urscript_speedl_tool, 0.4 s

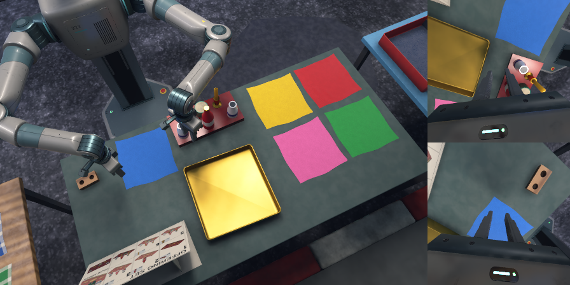R -446 1136 375, 0 100 0, -75 0 66, 36. L -144 1069 502, 0 100 0, -76 0 65, 36. Base. Camera 1274, -4 92 40, 100 4 0

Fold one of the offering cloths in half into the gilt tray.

speedl(in_tool([0.021, -0.026, 0.085, 0.00, 0.01, 0.64]), a=5) # right
rq_move(184) # right
speedl(in_tool([0.170, 0.028, 0.086, -0.01, -0.01, 0.64]), a=5) # left
rq_move(183) # left
set_base([0.000, 0.000, 0.000])
